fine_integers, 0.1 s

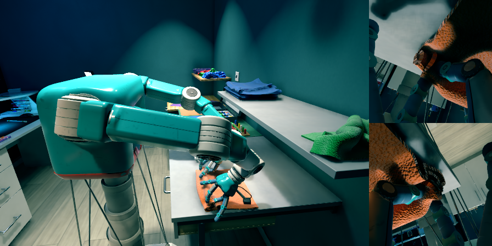R 380 -148 784, -69 0 -73, -70 -28 66, 5, tips 0 -16 120, 75 0 122, 0 3 123, -85 0 117. L 383 67 781, -67 0 -74, 71 -26 -65, 5, tips 0 15 121, 75 0 122, 0 -3 121, -75 0 122. Base. Camera 276 -725 1298, 4 94 -33, 100 -5 -3
37966,-14792,78351,20523,-15465,-8159,540,0,-1625,12023,7527,0,12173,0,255,12301,-8517,0,11742,38330,6656,78139,-20526,-15650,7921,471,0,1487,12099,7513,0,12218,0,-323,12129,-7545,0,12152,0,0,0

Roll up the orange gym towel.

38219,-14851,78275,20819,-15734,-7639,0,0,275,10823,7827,0,12073,0,-2845,9201,-8617,0,11642,38635,6731,78165,-20841,-15896,7492,0,0,-613,10699,7813,0,12118,0,2477,9430,-7745,0,12052,-1,0,0
